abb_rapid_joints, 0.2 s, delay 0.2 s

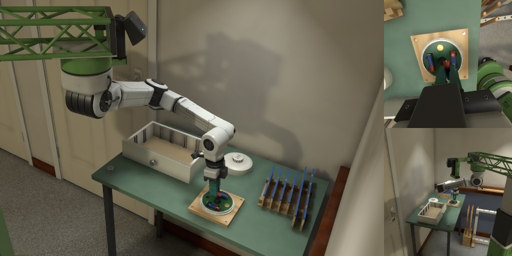R joints -52 71 103 103 -67 -76 -14, 755 -45 909, 8 -7 -99, -66 -75 0, 12. Torso joints 519. Base. Camera 326 -1011 1826, 27 81 -52, 96 -28 6
MoveAbsJ [-52.0,71.3,103.1,103.1,-66.9,-76.1,-13.6], vmax, fine, tool0;
g_MoveTo 12.4;
Set_torso [518.9];
Set_base [0.0,0.0,0.0];

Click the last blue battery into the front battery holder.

MoveAbsJ [-49.8,69.2,105.3,101.4,-64.7,-74.1,-11.8], vmax, fine, tool0;
g_MoveTo 0.4;
